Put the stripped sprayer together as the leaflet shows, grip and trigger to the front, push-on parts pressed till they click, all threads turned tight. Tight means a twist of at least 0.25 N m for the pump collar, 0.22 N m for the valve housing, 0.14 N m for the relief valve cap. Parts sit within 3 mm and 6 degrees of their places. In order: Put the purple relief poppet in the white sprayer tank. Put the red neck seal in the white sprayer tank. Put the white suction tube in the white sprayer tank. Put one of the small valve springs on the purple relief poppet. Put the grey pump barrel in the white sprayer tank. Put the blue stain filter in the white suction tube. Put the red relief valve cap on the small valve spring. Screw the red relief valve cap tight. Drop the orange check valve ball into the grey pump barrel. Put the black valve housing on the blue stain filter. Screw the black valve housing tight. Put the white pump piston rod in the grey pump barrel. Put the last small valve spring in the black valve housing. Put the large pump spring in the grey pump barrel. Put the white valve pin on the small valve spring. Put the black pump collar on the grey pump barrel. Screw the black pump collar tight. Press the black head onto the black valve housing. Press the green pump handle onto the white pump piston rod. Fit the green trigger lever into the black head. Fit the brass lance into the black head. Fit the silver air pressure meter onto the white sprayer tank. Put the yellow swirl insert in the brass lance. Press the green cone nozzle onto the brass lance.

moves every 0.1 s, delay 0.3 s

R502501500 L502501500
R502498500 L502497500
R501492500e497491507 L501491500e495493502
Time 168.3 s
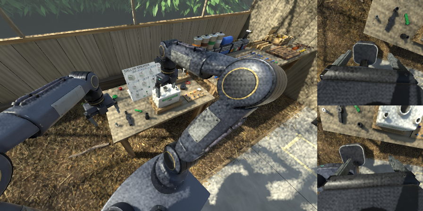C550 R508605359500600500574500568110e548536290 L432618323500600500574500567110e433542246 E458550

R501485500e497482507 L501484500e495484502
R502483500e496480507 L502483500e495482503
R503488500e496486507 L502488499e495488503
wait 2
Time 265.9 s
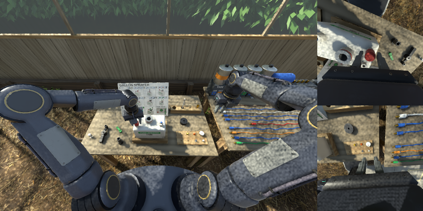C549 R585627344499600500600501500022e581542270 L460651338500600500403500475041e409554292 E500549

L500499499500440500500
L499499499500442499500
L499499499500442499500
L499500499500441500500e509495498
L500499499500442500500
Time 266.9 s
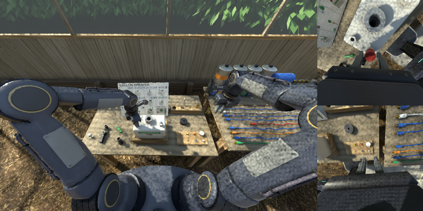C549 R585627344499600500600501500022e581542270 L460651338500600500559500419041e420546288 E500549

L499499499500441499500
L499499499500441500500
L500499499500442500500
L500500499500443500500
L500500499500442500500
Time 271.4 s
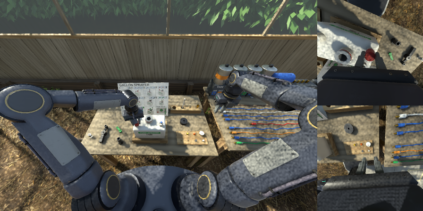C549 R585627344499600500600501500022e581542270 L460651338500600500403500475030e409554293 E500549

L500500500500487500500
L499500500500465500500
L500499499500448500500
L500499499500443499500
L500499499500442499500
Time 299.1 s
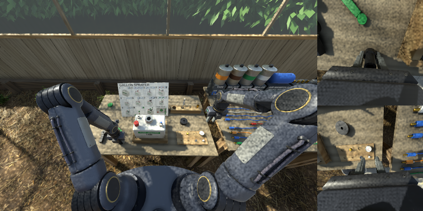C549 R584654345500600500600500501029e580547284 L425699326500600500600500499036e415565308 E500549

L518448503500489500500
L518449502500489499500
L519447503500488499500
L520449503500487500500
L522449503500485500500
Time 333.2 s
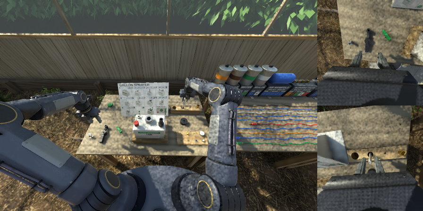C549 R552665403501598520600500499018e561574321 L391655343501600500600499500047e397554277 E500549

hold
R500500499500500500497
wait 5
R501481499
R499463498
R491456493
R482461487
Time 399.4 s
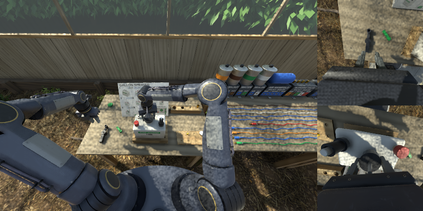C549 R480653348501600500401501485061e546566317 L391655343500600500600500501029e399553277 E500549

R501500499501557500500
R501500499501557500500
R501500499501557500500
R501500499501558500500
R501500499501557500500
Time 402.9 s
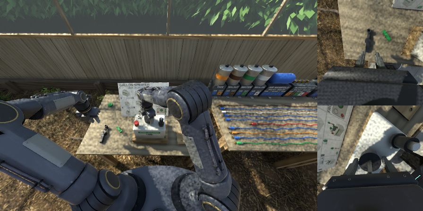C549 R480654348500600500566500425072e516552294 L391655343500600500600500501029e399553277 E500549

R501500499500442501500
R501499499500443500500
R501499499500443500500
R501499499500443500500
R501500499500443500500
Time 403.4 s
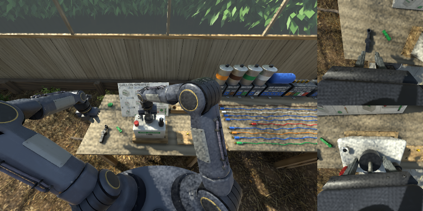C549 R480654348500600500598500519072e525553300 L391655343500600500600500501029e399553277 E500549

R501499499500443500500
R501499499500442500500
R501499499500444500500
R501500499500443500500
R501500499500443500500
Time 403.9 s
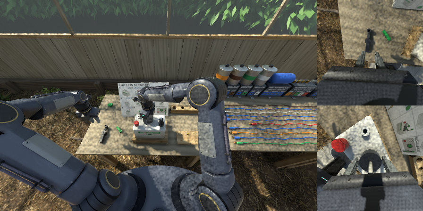C549 R480654348500600500532500595072e533556306 L391655343500600500600500501029e399553277 E500549

R501500499500443500500
R501499499500442500500
R501499499500444500500
R501499499500443500500
R501500499500444500500
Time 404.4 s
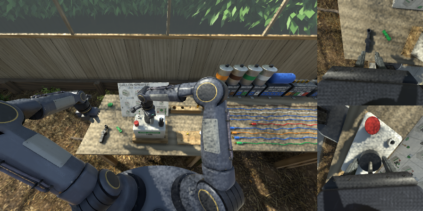C549 R480654348500600500434500575072e540560312 L391655343500600500600500501029e399553277 E500549

R501500499500444500500
R501499499500456500460e509512510
R501499499500476500460
R501500499500494500460
hold
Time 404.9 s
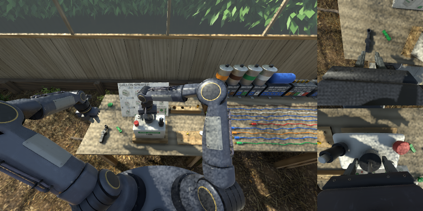C549 R480654348500600500401500483072e545566317 L391655343500600500600500501029e399553277 E500549

hold
R501499499500500501460
R501499499500500501490
R501499499500500500490
R501499499500513500490
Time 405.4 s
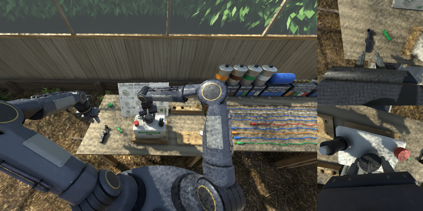C549 R480654348500600500404500472061e547568318 L391655343500600500600500501029e398553277 E500549

R501499499500535501500
R500500499500551501500
R500500499500556500500
R500500499501557500500
R501500499501558500500
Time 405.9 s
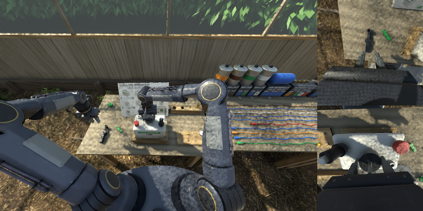C549 R480654348500600500400500504061e546566317 L391655343500600500600500501029e398553277 E500549

R501499499501557500500
R501499499501557500500
R501499499501558500500
R501499499501557500500
R501499499501558500500
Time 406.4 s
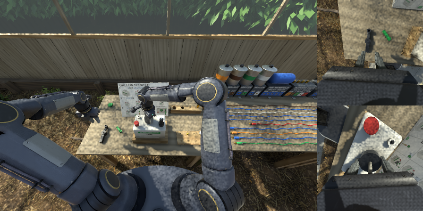C549 R480655348500600500453500588061e540561312 L391655343500600500600500501029e398553277 E500549

R501499499500557500500
R501499499500558500500
R501499499501557499500
R501499499500558499500
R501499499500557499500
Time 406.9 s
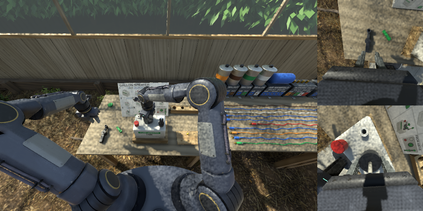C549 R480655348500600500553501585061e533556307 L391655343500600500600500501029e399553277 E500549

R501499499500557499500
R501499499500557499500
R501499499500558499500
R501499499500557499500
R500499499500557499500
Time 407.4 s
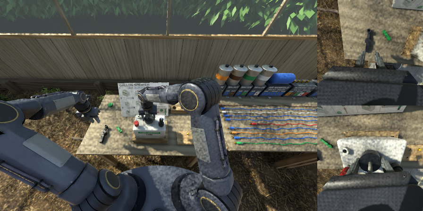C549 R480655348499600500600501497061e525553301 L391655343500600500600500501029e399553277 E500549

R500499499500559499500
R501499500500561500500
R501499500500561500500
R501499499500549500500
R500500499500526500500
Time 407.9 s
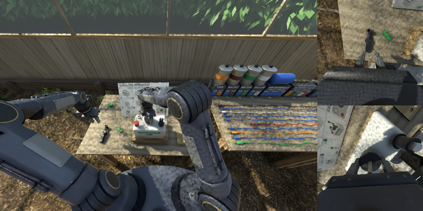C549 R480655348500600500550500413062e516552294 L391655343500600500600500501029e398553278 E500549

hold
hold
hold
hold
R502500499500502500511
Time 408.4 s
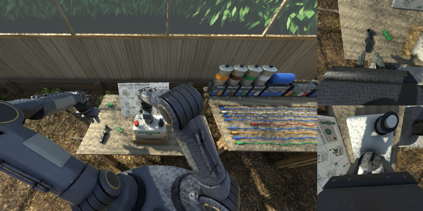C549 R480655348500600500500500400061e511553291 L391655343500600500600500501029e399553278 E500549

hold
hold
hold
hold
hold
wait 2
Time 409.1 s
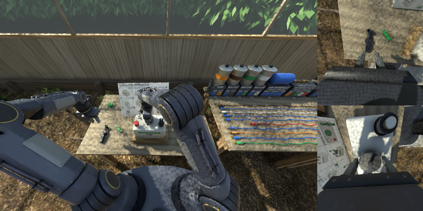C549 R480655348500600500498500400072e511553291 L391655343500600500600500501029e399553278 E500549

R501484499 L499521499500500500528
R501468499 L496544499500501500500
R500460499 L495556499
R503463499500499500500 L495552499
R519467499500493500500 L496545499501501501500
R536473498500485500500 L498533499
R550481497500479500500 L500518499
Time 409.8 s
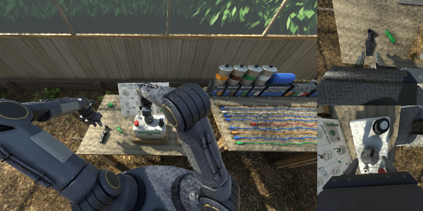C549 R480645348500600500498500400072e513549287 L390670343501600500600499500037e395560284 E500549

R556489497500477500500 L500507499
R557499497500475500500 L500501500500500500500
R558507497500474500500
R557512497500475499500
R557514497500476499500
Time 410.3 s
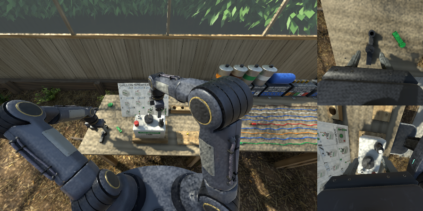C549 R498633348500600500525500403072e529541283 L388686343500600501600500499057e391568291 E500549

R556515497500476500500
R555515497500475500500
R558516497500475500500
R557515497500475500500
R556515497500475500500
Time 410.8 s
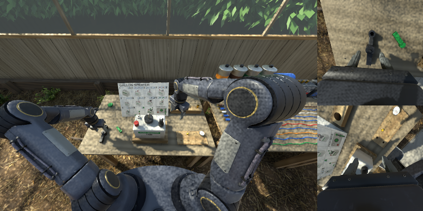C549 R528639347500600500566500424072e548539283 L388686343500600501600500499057e391568291 E500549

R556515497500475499500
R557516497500475499500
R556515498500475500500
R556515497500476500500
R552514497501477500500
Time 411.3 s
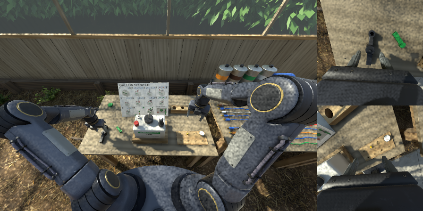C549 R558647346500600500592500461072e562541284 L388686343500600501600500499057e391568291 E500549

R533508498501485499500
hold
R500499499 L500499499
R500499499500500500500
hold
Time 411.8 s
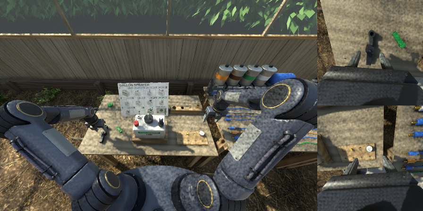C549 R584655345500600500600500500072e573545286 L388686343500600501600500499057e391568291 E500549

hold
hold
hold
R499500500
hold
hold
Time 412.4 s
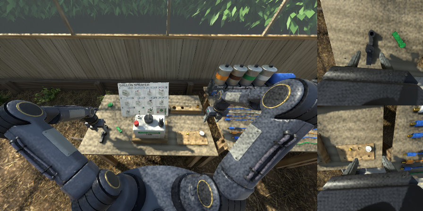C549 R584654345500600500600500501072e573545286 L388686343500600501600500499057e391568291 E500549

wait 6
L501509499
L501520499
L500525500e494519511
L500523500e494518510
L500517499e497514508
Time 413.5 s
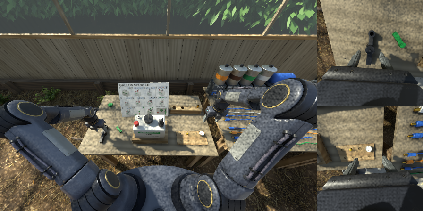C549 R584655345500600500600500501072e573545286 L388687343500600501600500499057e391569291 E500549

L500512499e499509506
L500506499e499506504
hold
R500500499
L501499499500500500460
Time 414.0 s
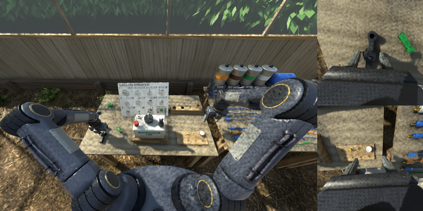C549 R584654345500600500600500501072e573545286 L388698343500600500600500499057e389576296 E500549

L501499499500500500460
L500499499500500500460
hold
hold
L501499500500500500460
hold
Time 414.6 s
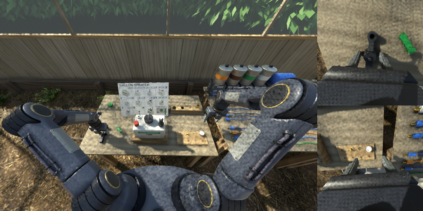C549 R584655345500600500600500501072e573545286 L388698343500600500600500499048e389577296 E500549

hold
L500499499
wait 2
L510486499
L521473499
L533463499
L538461499
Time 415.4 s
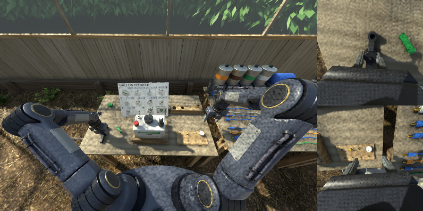C549 R584655345500600500600500501072e573545286 L388698343500600500600500499034e389577296 E500549

L540461499
L541461499
L541461498
L540462498
L541461499
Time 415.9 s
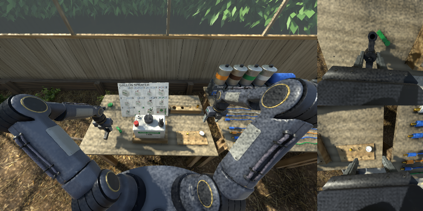C549 R584655345500600500600500501072e573545286 L404681343500600501600500499034e398562292 E500549

L540462499500501500500e513485489
L541461499
L539462498
L541462499
L542464499
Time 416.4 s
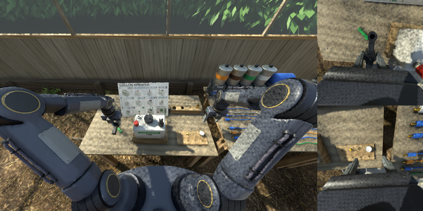C549 R584655345500600500600500501072e573545286 L426660343500600501600500499034e407551286 E500549

L545467499
L546470499
L550473499
L550478498
L552482498
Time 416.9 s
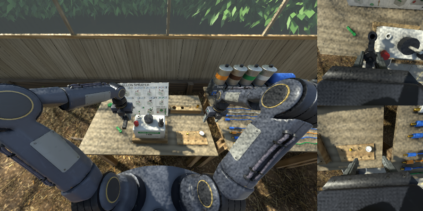C549 R584655345500600500600500501072e573545286 L448642343500600500600500499034e415545282 E500549

L554487498500501500500
L555492499
L556496499500501499500e527509525
L556498498e529511525
L553500498
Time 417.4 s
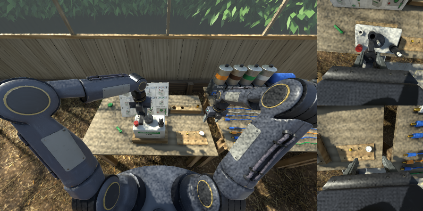C549 R583655345500600500600500501072e573545286 L475631342499600500600501498034e425545288 E500549

L546504498
L536509499
L520508499
L508504499
hold
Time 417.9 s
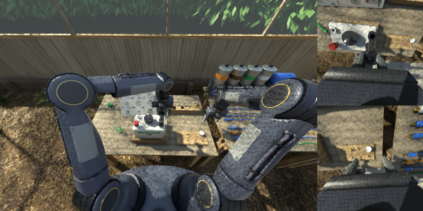C549 R583655345500600500600500501072e573545286 L503630342500600500600500497034e441549300 E500549

hold
hold
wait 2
L493501498
L487502496
L485502495
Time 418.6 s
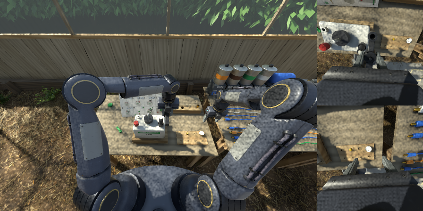C549 R583655345500600500600500501072e573545286 L509633342500600500600500497034e445551302 E500549

L485502494
L485502495500499500500
L486502495
L491502497
L496503498
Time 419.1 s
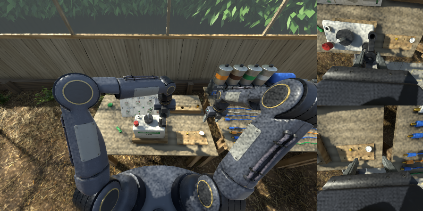C549 R583655345500600500600500501072e573545286 L504634340500600500600500497034e441549300 E500549

L499504499
L499506499
L499510499
L499512499
L500508499
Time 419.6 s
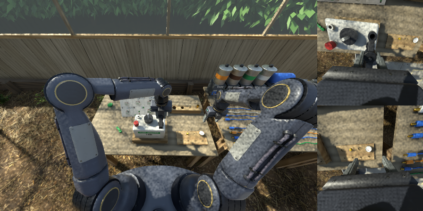C549 R583655345500600500600500501072e573545286 L500636339500600500600500498034e439549299 E500549

L499503499
hold
hold
L499506499
L499511499
L499514499
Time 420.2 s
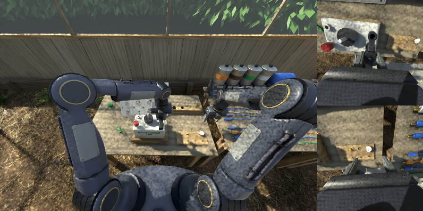C549 R583655345500600500600500501072e573545286 L500640339500600500600500498034e439549300 E500549

L499516499
L498514499
hold
hold
hold
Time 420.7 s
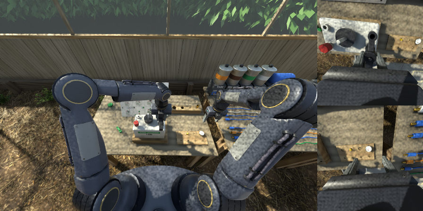C549 R583655345500600500600500501072e573545287 L500642340500600501600500498034e440550302 E500549

L498504499
L498497499
L498495499
hold
hold
hold
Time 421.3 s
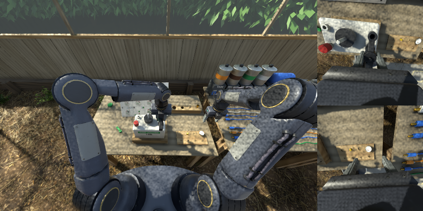C549 R583655345500600500600500501072e573545286 L500642340500600501600500498034e440550301 E500549

hold
L500499499
L500501499500500500511
hold
hold
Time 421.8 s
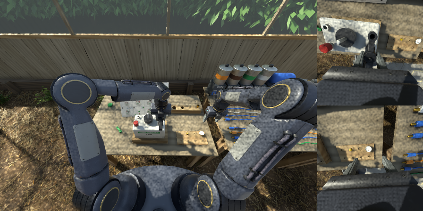C549 R583654345500600500600500501072e573545286 L500642339500600500600500498034e440550301 E500549

hold
hold
hold
hold
hold
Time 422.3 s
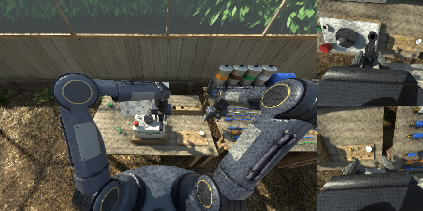C549 R583655345500600500600500501072e573545286 L500642339500600500600500498045e440550301 E500549

R499481499 L499486499e496498498
R499463499 L498472499501500500525e493495492
R499454499 L490464500
R499455498 L478468503501499500500
R498455499 L464479509502497500500
R498458500 L452492512503497501500
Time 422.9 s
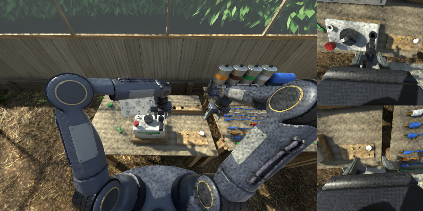C549 R583645345500600500600500501072e573542282 L499635339500600501600500498045e438549299 E500549

R499473499 L446498512503497501500
L446499512503496500500
R500499499 L446499512504496500500
L447499512504497501500
L446499512503497501500
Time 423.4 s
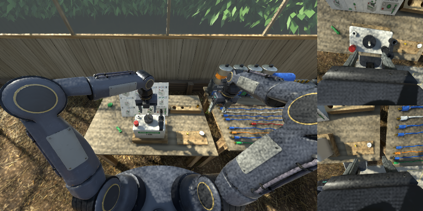C549 R583626345500600500600500501072e572539273 L478627345500600505600500503070e427544289 E500549

L447499512503496501500
L447499512504496501500
L447498512504497500500
L447499512503497500500
L447499512503496501500
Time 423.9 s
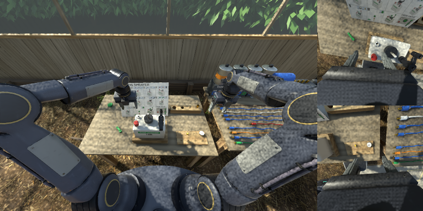C549 R583626345500600500600500501072e573539273 L450627352498599511600500510070e418543280 E500549

L447499512504496501500
L448498512504497501500e487505499
L448498512503497501500
L451499511503497500500
L469499507
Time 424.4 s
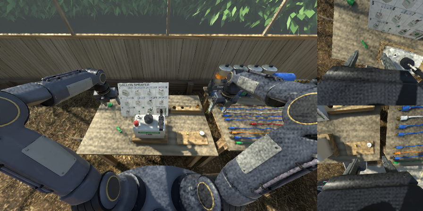C549 R583626345500600500600500501072e573539273 L421627359497598517599500516070e413543275 E500549

L488499502
L500499499
hold
hold
hold
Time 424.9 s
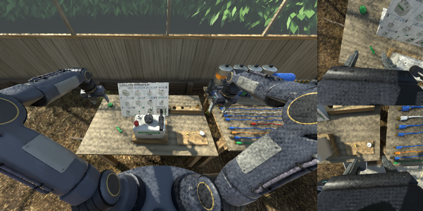C549 R583627345500600500600500501072e573539273 L405626363497598520598499519070e408546276 E500549

L501499499
hold
L501499499
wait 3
B499502497
B495509487
B490520473
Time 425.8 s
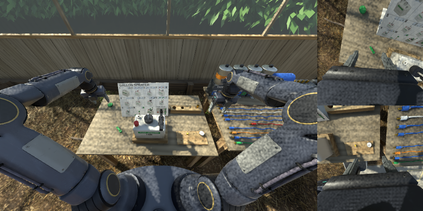C549 R583626345500600500600500501072e573539273 L405626363496598520598500519070e408546276 E500549

B485532458
B481541446
L498500499500499500500 B478547436
B476552430
B474556425
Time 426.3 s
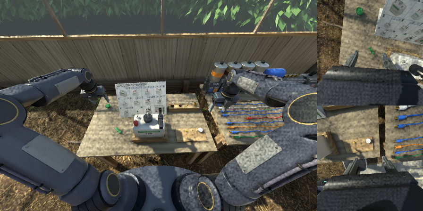C549 R583627345500600500600500501072e572539272 L405626362496598520598500519070e407546275 E500549

B473556424
B474552429
B477549434
B481542444
B484536452
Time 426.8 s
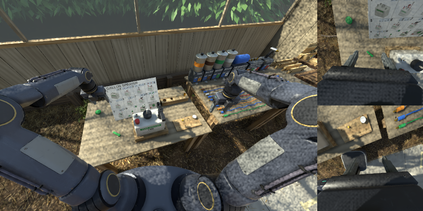C549 R585626343500600500600500501072e576539268 L407627360497598520598499520070e412545271 E500549

R503501497 B488525466
L504499498 B493515480
hold
hold
hold
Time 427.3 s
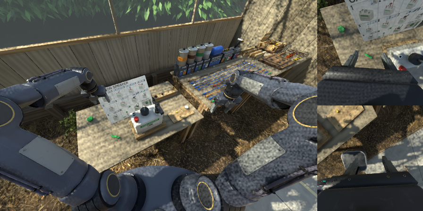C549 R587626342500600500600500501072e577539268 L409626360496598520598500520070e413544271 E500549

hold
hold
hold
hold
R501501499 L484514502500497500500
